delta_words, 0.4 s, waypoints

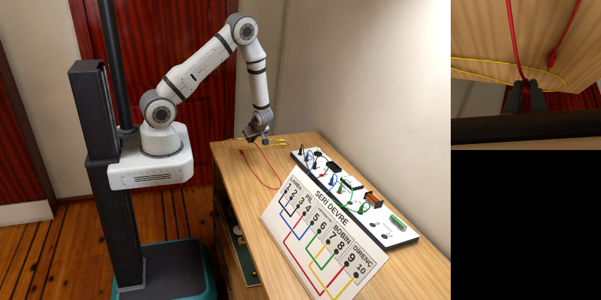R 138 741 1301, -13 83 55, -90 13 -42, 12. Base. Camera 817, 1 53 85, 100 -2 0

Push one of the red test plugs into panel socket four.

R right 33 up 85 near 22 tipnear 8 ccw 8 tipright 20 close 12 B500500500
